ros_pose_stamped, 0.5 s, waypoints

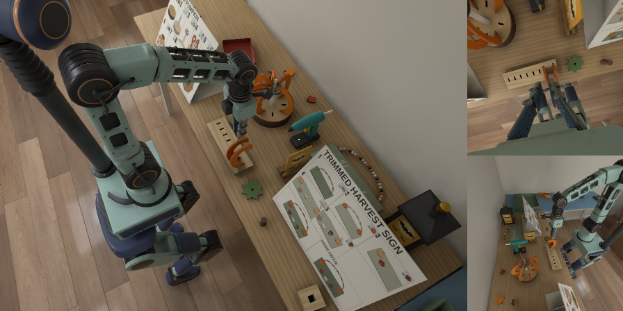R 363 6 207, 1 1 -100, -1 -100 -1, 18. Base. Camera 89 -495 1061, 22 43 -87, 89 -45 0
pose: {position: {x: 0.3631, y: 0.0063, z: 0.2069}, orientation: {x: -1.000, y: 0.006, z: -0.003, w: 0.004}}
gripper: {position: 0.0180}
base: {forward: 0.0000, left: 0.0000, turn_left: 0.000}

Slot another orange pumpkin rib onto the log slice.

pose: {position: {x: 0.3600, y: 0.0029, z: 0.1489}, orientation: {x: -1.000, y: 0.002, z: -0.001, w: 0.000}}
